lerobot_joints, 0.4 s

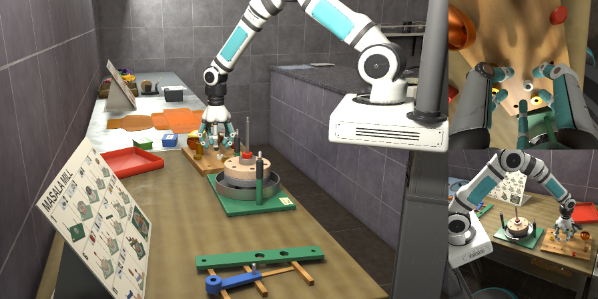R joints 10 45 96 0 39 -154, 613 -93 924, -1 0 -100, -82 58 1, 62, tips 0 -39 146, 37 -12 146, 23 31 146, -23 31 146, -37 -12 146. Torso joints 777. Base. Camera 12 1288 1375, 37 -88 -30, -93 -38 -1
{"j1.pos": 9.6, "j2.pos": 44.7, "j3.pos": 96.4, "j4.pos": -0.1, "j5.pos": 39.3, "j6.pos": -154.3, "grip.pos": 39, "thumb_x.pos": 0.0, "thumb_y.pos": -39.2, "thumb_z.pos": 146.3, "index_x.pos": 37.4, "index_y.pos": -11.8, "index_z.pos": 146.1, "middle_x.pos": 22.8, "middle_y.pos": 31.4, "middle_z.pos": 146.2, "ring_x.pos": -22.7, "ring_y.pos": 31.3, "ring_z.pos": 146.0, "little_x.pos": -37.2, "little_y.pos": -12.1, "little_z.pos": 146.4, "t1.pos": 776.5, "forward.pos": 0.0, "left.pos": 0.0, "turn_left.pos": 0.0}

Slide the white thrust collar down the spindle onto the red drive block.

{"j1.pos": 9.7, "j2.pos": 46.6, "j3.pos": 95.7, "j4.pos": -0.2, "j5.pos": 37.9, "j6.pos": -154.5, "grip.pos": 39, "thumb_x.pos": 0.0, "thumb_y.pos": -38.6, "thumb_z.pos": 146.2, "index_x.pos": 37.5, "index_y.pos": -11.8, "index_z.pos": 146.0, "middle_x.pos": 22.6, "middle_y.pos": 31.3, "middle_z.pos": 146.1, "ring_x.pos": -22.8, "ring_y.pos": 31.3, "ring_z.pos": 146.0, "little_x.pos": -37.4, "little_y.pos": -12.0, "little_z.pos": 146.3, "t1.pos": 776.5, "forward.pos": 0.0, "left.pos": 0.0, "turn_left.pos": 0.0}
